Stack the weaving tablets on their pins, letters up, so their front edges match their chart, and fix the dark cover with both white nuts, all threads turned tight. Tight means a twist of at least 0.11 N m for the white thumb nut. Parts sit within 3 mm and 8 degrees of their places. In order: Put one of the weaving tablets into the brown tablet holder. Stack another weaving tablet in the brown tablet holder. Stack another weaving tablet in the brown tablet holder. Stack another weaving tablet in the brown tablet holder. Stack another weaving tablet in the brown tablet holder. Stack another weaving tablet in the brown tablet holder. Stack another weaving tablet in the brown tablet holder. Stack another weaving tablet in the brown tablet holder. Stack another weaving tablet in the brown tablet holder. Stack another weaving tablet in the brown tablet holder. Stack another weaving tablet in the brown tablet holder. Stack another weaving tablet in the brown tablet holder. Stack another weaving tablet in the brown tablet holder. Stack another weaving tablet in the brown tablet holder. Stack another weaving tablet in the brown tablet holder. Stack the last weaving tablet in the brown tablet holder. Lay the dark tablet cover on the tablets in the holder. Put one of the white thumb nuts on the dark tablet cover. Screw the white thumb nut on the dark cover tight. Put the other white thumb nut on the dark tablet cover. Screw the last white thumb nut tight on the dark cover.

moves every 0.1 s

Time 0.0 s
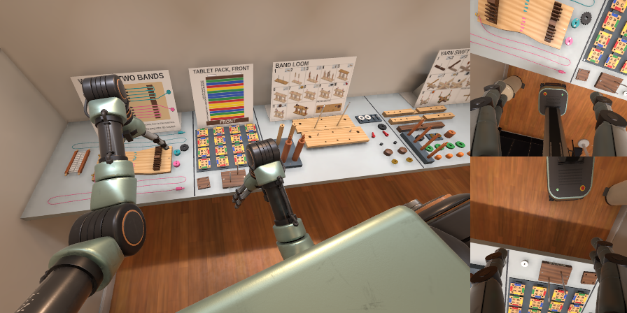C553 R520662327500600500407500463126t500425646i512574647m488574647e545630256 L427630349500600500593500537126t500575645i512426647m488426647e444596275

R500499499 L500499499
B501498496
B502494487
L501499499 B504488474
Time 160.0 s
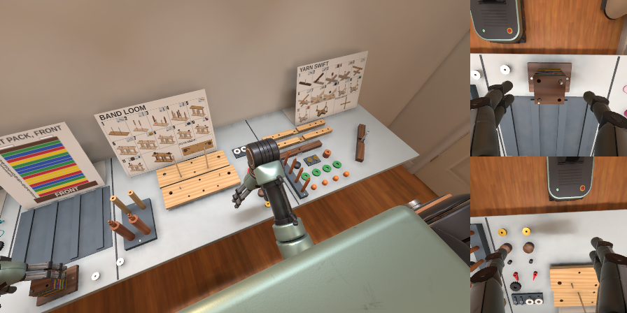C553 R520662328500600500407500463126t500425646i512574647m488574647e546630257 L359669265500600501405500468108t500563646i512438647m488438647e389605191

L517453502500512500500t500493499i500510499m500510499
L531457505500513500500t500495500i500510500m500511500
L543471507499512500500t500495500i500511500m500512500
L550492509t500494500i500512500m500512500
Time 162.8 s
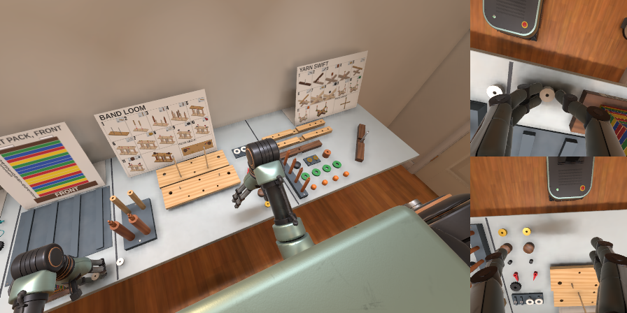C553 R520662328500600500407500463126t500425646i512574647m488574647e545630257 L386692270500600499415500447018t500518645i512483647m488482646e415624198

Lt500499500i500501500m500500501
Lt500496498i500503499m500503499
Lt500492497i500506498m500505498
Lt500489496i500508497m500507497
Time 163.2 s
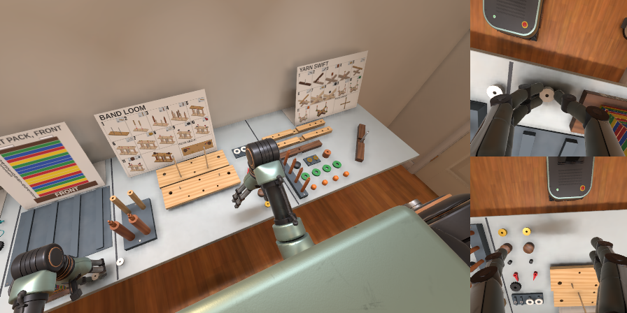C553 R520662328500600500407500463126t500425646i512574647m488574647e545630257 L386692270500600499415500447014t500516645i512484646m488484646e415624197

Lt500491497
L501492499500501501500i500508497m500507498
L501480499500503501500t500492497
L501465499501506500500
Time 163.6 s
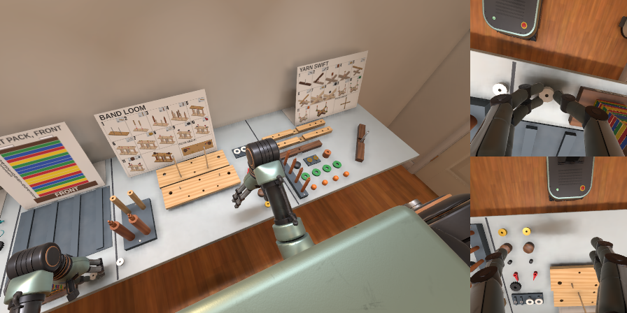C553 R520662328500600500407500463126t500425646i512574647m488574647e545630257 L386688270500600500414499449013t500515645i512484646m488485646e415623196

L500453499500509500500
L500444499500511500500
L501441500500511500500
L501443502501509499500
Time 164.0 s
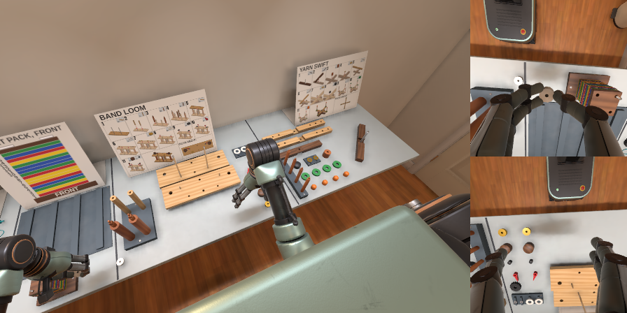C553 R520662328500600500407500463126t500425646i512574647m488574647e545630257 L386666270499600500408499462013t500515645i512484646m488485646e405618193

L501442505502504499500
L501445512504493498500
L502450521507479497500
L503456530510466494500
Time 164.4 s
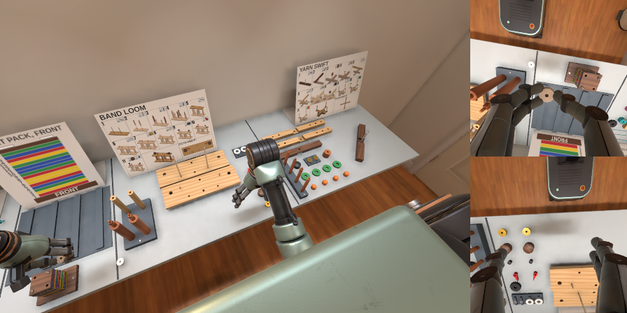C553 R520662328500600500407500463126t500425646i512574647m488574647e545630257 L386644277502600508415506447013t500515645i512484646m488485646e393610196

L504462537511456491500
L504471536509455490500
L504479531507458490500
L503488520504470492500
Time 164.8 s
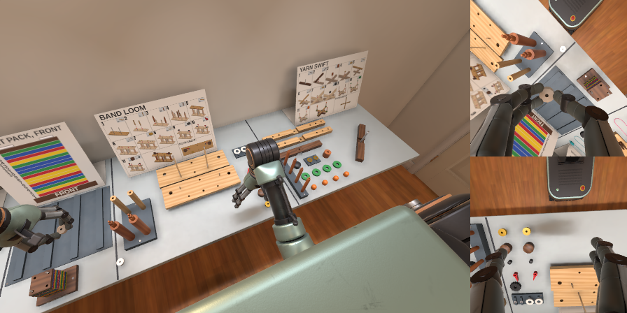C553 R520662327500600500407500463126t500425646i512574647m488574647e545630257 L388634291506597522460522411013t500515645i512484646m488485646e392610205

L501495508502486496500
hold
L501499498
hold
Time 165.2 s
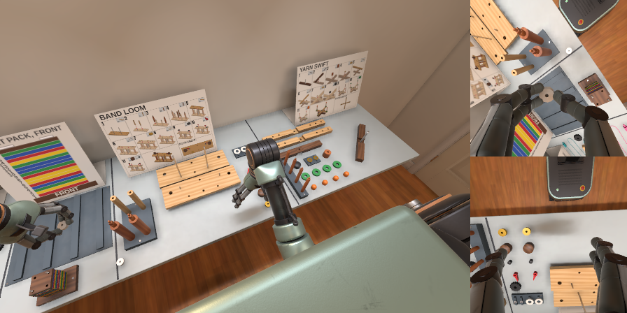C553 R520662327500600500407500463126t500425646i512574647m488574647e545630257 L388633292507597523467524409013t500515645i512484646m488485646e392611207

L500499498499494499500
L497501496498482497500
L493502493496472495500
L490504490495467495500
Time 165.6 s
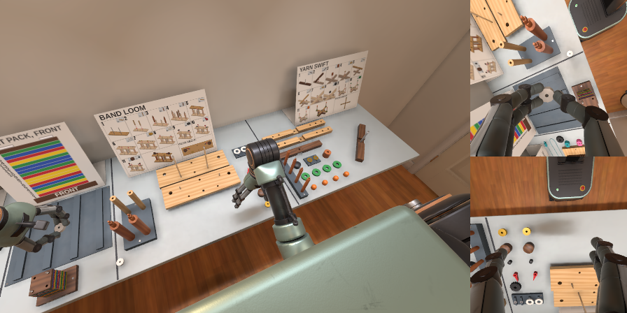C553 R520662327500600500407500463126t500425646i512574647m488574647e545630257 L385634290505598521494521402013t500515645i512484646m488485646e391610206

L488504487494464495500
L485506485493460495500
L483506484493457495500
L483507484493453495500
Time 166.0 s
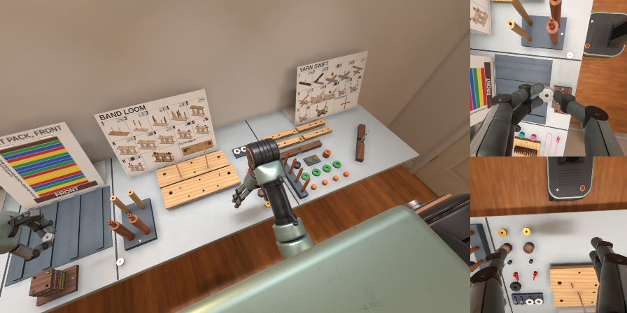C553 R520662327500600500407500463126t500425646i512574647m488574647e545630257 L379637284502599514549511414013t500515645i512484646m488485646e388606203

L483507484493449495500
L483508484493445496500
L483510484494443497500
L485512485494441498500
